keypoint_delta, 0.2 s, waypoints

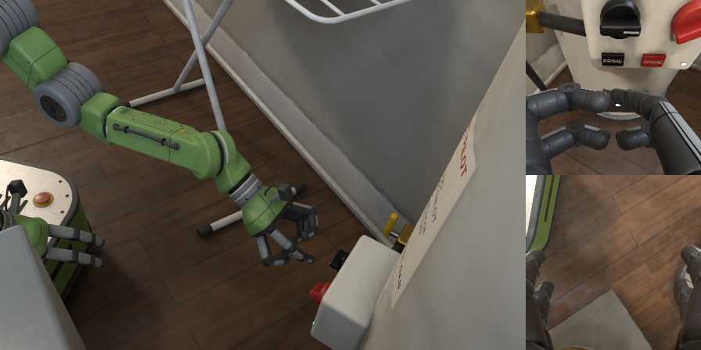R -298 736 441, 23 93 29, 96 -26 5, 126, tips 18 -74 147, 18 74 147, -18 74 147, -18 -74 147. L 137 749 476, 72 50 -47, -54 0 -84, 0, tips 0 3 148, 18 -11 108, -18 -11 108, -18 11 108. Camera 1206, 5 75 66, 100 -7 0

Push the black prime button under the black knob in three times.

R500500500500500500500501500 L466467522493511504493511504t500497498i500499500m500500500r500500500
